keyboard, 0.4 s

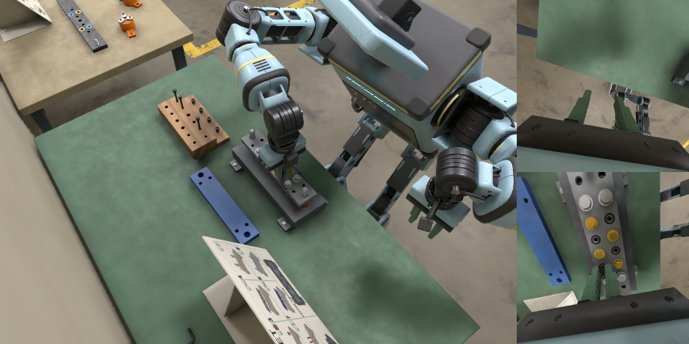R 35 909 622, 0 100 1, 82 0 57, 10. L 346 855 435, 0 100 -1, -65 1 76, 42. Base. Camera 1028, -2 82 57, 100 3 0

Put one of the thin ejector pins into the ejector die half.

R> f9 x10
